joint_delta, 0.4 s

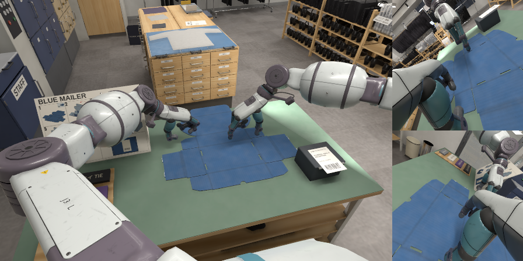R joints 97 36 -83 80 107 -60 -53, 774 -70 906, 0 0 -100, 4 100 0, 60, tips 22 3 153, 22 113 155, 9 54 93. L joints 100 39 -92 68 125 -51 -70, 850 163 882, 8 -11 -99, -18 98 -12, 26, tips 24 -26 134, 25 -90 135, 8 -54 93. Torso joints 481. Base. Camera 89 253 1535, 76 -14 -64, -21 -98 -3

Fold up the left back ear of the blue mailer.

R496491501486506491475500t500500500i500500500m500500500 L491491505484502492475501t500500500i499499500m500500500 B500500500
